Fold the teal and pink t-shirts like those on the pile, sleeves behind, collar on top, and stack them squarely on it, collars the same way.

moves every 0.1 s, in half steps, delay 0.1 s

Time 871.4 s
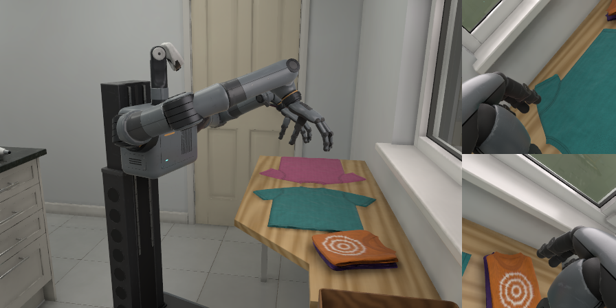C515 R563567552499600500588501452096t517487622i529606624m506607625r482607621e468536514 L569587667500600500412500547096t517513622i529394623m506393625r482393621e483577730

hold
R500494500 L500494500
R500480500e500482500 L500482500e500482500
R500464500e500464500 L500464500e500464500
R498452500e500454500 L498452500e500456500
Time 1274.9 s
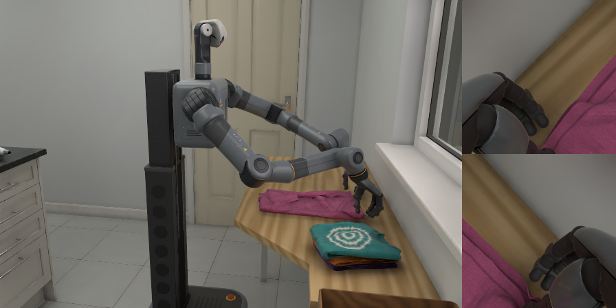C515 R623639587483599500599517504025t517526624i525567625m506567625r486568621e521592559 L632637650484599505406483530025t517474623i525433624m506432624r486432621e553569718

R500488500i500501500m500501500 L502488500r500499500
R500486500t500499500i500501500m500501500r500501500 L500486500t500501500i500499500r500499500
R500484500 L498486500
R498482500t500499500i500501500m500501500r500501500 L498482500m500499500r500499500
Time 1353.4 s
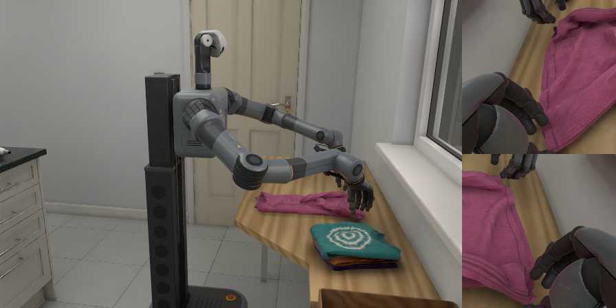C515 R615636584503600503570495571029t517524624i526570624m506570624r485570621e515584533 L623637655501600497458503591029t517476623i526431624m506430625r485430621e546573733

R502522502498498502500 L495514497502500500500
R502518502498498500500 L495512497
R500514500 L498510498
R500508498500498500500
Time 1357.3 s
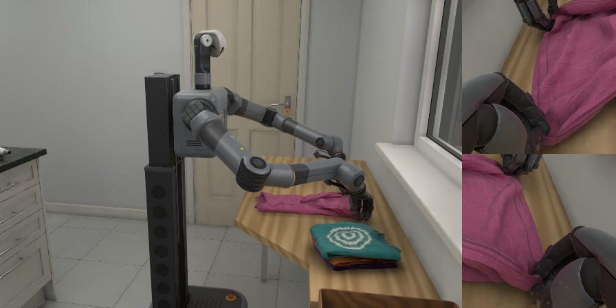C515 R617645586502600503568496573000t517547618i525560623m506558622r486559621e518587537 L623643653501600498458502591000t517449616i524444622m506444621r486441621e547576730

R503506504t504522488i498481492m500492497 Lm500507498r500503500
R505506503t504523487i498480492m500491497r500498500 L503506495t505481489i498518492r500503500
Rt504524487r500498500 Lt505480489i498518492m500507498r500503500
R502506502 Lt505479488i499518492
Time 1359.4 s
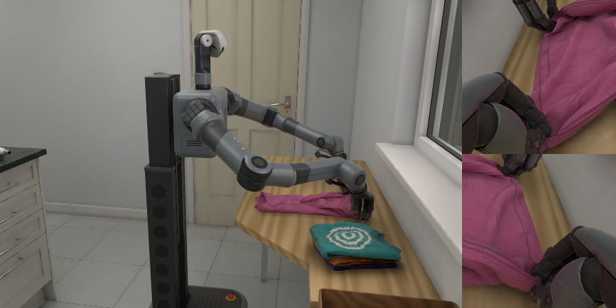C515 R618644586502600502568497573000t517547619i525559624m506557624r487554621e518587538 L624642652502600499458501591000t516448618i524445624m506447623r487450621e548576730

R503482493498498498500 L506480499504504497500
R503482493496498499500 L508480499504504497500
R503482495496496499500 L510482498504504497500
R504486497 L508486497
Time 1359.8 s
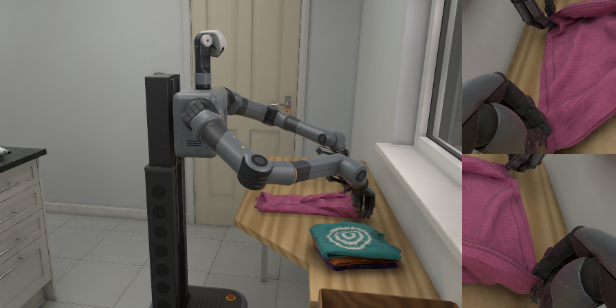C515 R618641585504600499567498574000t517547619i525559624m506557624r487554621e519585537 L626638652504600502460500592000t516448618i524445624m506447623r487450621e549574729

R502494500498498498500 Lr500499500
hold
R498500500
Lt504483489i499518492m500506497
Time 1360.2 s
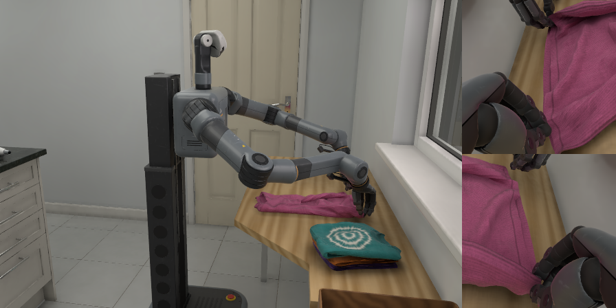C515 R619639584505600498565499576000t517547619i525559624m506557624r487554621e519584537 L627636652504600502461499592000t516448618i524445624m506447623r487449621e549573729

Lt503489493i499513495m500504499
Lt501497497i499509497m500501500
L498498500498502500500t501498498i499507498r500499500
L496496499496504501500t500506500i500502499m500497501r500496500
L494496499496504503500t499517503i501493502m500491503r499492500
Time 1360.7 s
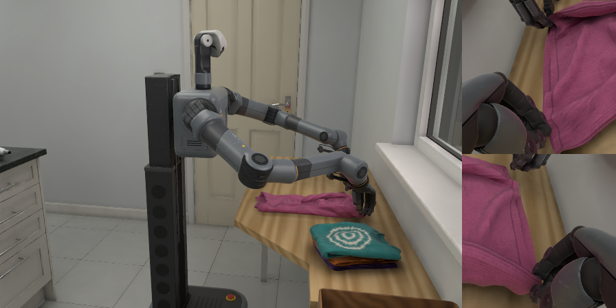C515 R619639584505600498565499576000t517547619i525559624m506557624r487554621e519584537 L627636652504600502462500592000t516451618i524445625m506448623r487449621e549573729

L492498499494506503500t498520504i501489502m500488503r499492499
L492498499494506503500t499517503r499492500
L490498500496506503500t500511502i501492500m500493500r499492500
L490498500496506501500
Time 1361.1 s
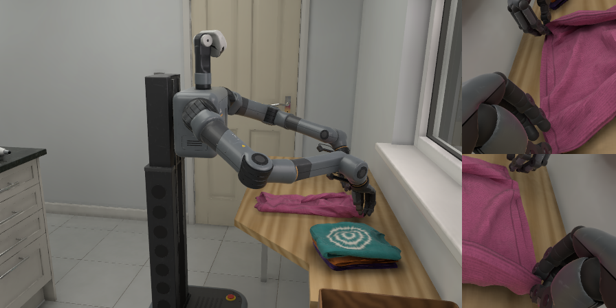C515 R619639584505600498565499576000t517547619i525559624m506557624r487554621e519584537 L625636651502600498466503594015t515469622i525436627m506437626r486440620e549573729

L489498498496506501500t501505501i500496499m500496499r499494500
L489500498496508501500t501504501m500496500r500495500
L487504498496508501500i500497500m500496500r500496500
L487508498498508500500t500503501i500497500m500496500r500496500
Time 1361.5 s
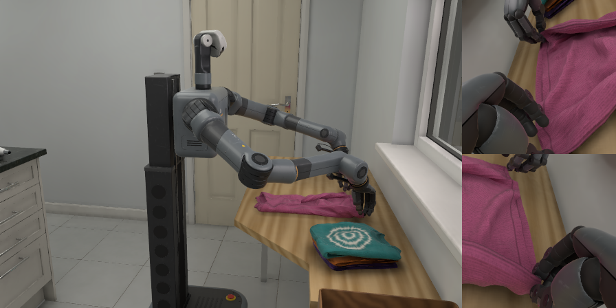C515 R619639584505600498565499576000t517547619i525559624m506557624r487554621e519584537 L623635651502600495471505595027t516475623i525431626m506432625r486432621e548574730

L489508498498508498500t500502500
L491510497i500499499
L494512499t501500500i500500499m500500499
L498512500
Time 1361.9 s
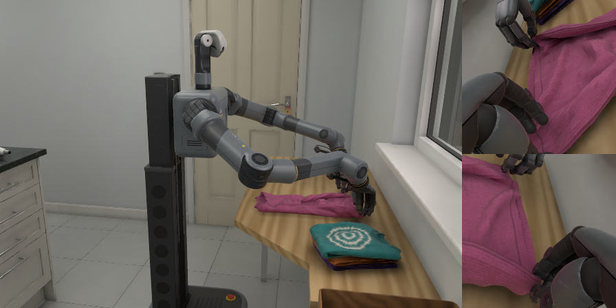C515 R619639584505600498565499576000t517547619i525559624m506557624r487554621e519584537 L621637650502600493475507597033t516478623i526428625m506428625r485429621e547575731

L500510500
L500510500
L500510500
L500508500
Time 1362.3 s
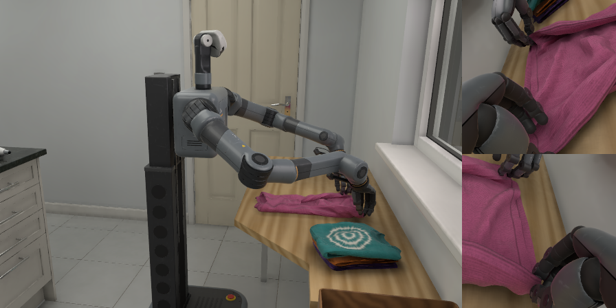C515 R619639584505600498565499576000t517547619i525559624m506557624r487554621e519584537 L620640650502600493476507597032t517478623i526429625m506429624r485429621e547576730

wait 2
L500500500
hold
L500502500
L500504500
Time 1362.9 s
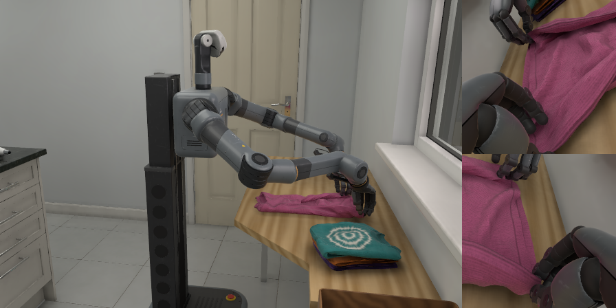C515 R619639584505600498565499576000t517547619i525559624m506557624r487554621e519584537 L621641650502600493475507597032t517478623i526429625m506429624r485429621e547577730

L500506500
L500506500
L500506500
L498506498
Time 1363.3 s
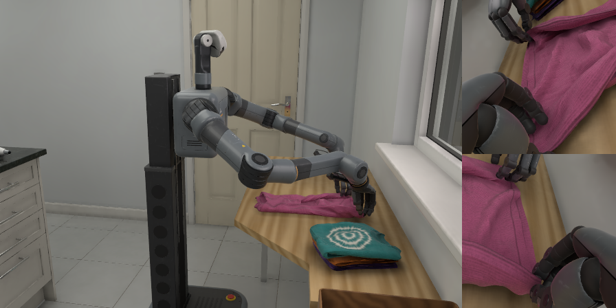C515 R619639584505600498565499576000t517547619i525559624m506557624r487554621e519584537 L621642650502600493475507597032t517478623i526429625m506429624r485429621e547577729

L498506498
hold
L500508500
hold
hold
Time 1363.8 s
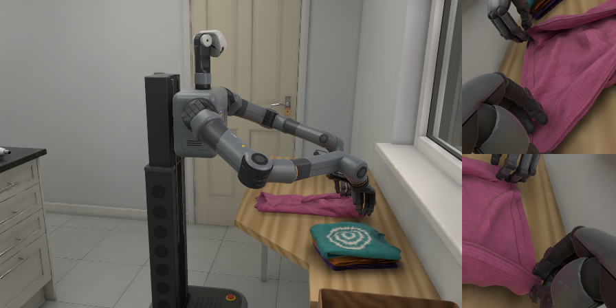C515 R619639584505600498565499576000t517547619i525559624m506557624r487554621e519584537 L621642650502600493475507597032t517478623i526429625m506429624r485429621e547578729

Lt500499501
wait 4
Lt500498500i500502500m500502501r500502500
L498508500t501491498i500504499m500501500r501506500
Lt501484496i499508498m500503499
L500506498t502481495i499509498m500504498
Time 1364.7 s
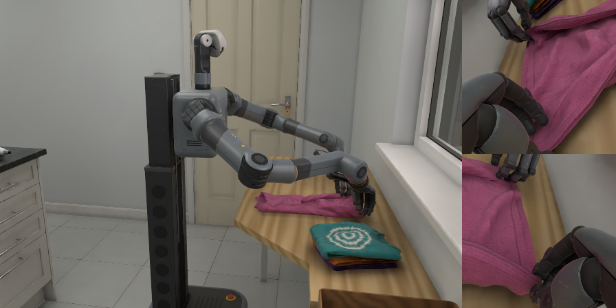C515 R619639584505600498565499576000t517547619i525559624m506557624r487554621e519584537 L621642651502600494475506597027t517475624i526431624m506430625r486432621e547578729

L500504498t501484496i499508499m500504499r500502500
L500502500t502483494i499510498m500506499r500502500
L500504500t501490496i499507498r500503500
Lt500498500i500503499r500504500
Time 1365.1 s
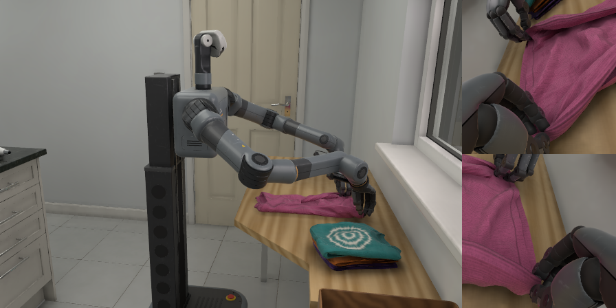C515 R619639584505600498565499576000t517547619i525559624m506557624r487554621e519584537 L621643650502600493475507597001t518455618i525440623m506435623r486435621e547578729

L500504500t500503502i500501500m500501501r500504500
L500506502t499506503i500500501m500500501
Lt499507503i500499501r500502500
L498508502i500498501r500502500
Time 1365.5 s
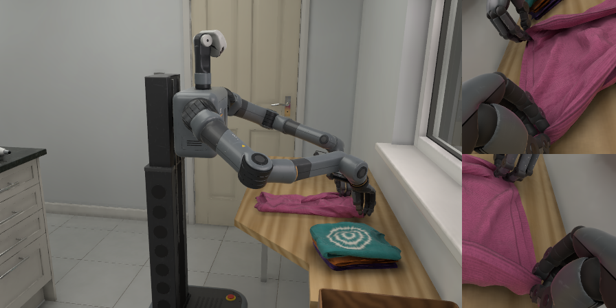C515 R619639584505600498565499576000t517547619i525559624m506557624r487554621e519584537 L621643650502600493476507597003t518459620i525441623m506437623r486440621e547578729

Lt500505502
Lt500506502i500497501m500499501r500499500
Lt499509502i500495501m500498501r500496500
Lt499511502r499494500
Lt499512502i500495501m500497501
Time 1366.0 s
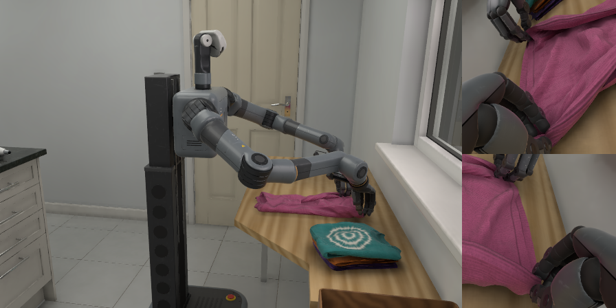C515 R619639584505600498565499576000t517547619i525559624m506557624r487554621e519584537 L621643650502600493475508597006t517461621i525439624m506437624r486439621e547578729

Lt499513503i500496501
L499508504t500508503m500498501r500501500
Lt500500501i500501500m500501500r500505500
Lt501492498i499506498m500503499
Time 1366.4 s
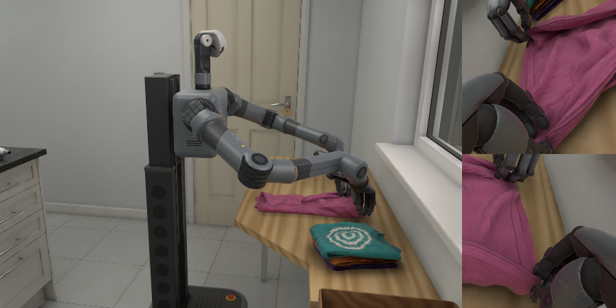C515 R619639584505600498565499576000t517547619i525559624m506557624r487554621e519584537 L621643650502600493475507597013t517465622i525435624m506435624r486436621e547578729

Lt501487495i499510497m500505498r500504500
L500508500t502484494i499510497m500506498r500502500
L500506500t502482492i499511496m500507498
Lt503478489i499514495m500507498r500501500
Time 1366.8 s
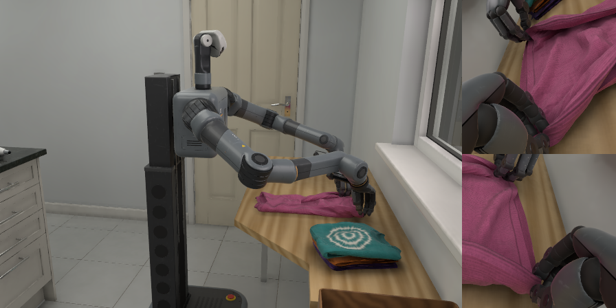C515 R619639584505600498565499576000t517547619i525559624m506557624r487554621e519584537 L621643650502600493475507597000t518457620i525441623m506440623r486440621e547578729

Lt504475486i499516493m500508497r500502500
L500508502t504474485i499518493m500508497
Lt504474485m500509497r500502500
Lt504474485i498519492
Lt504473485r500502500
Li498520492m500509497
Lm500509496
Lt505472484r500501500
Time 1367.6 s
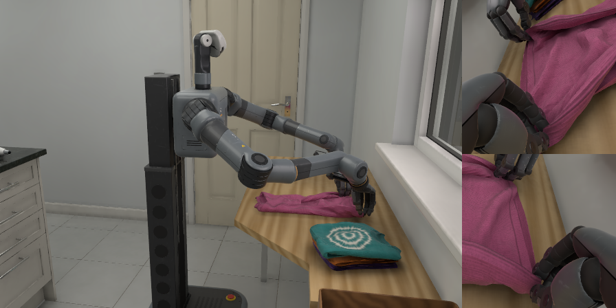C515 R619639584505600498565499576000t517547619i525559624m506557624r487554621e519584537 L621643650502600493476508597000t517456620i525441624m506442623r487444621e547578729

L500508502i498521491m500510496r500501500
hold
Lr500501500
Lt505471484r500501500
Lt505470483
Lr500501500
Li498522490m500510495
Lr500501500
L500506500
R502498500 L500504502
R502496502 L503498504504500499500
R502494502498498498500 L503492504
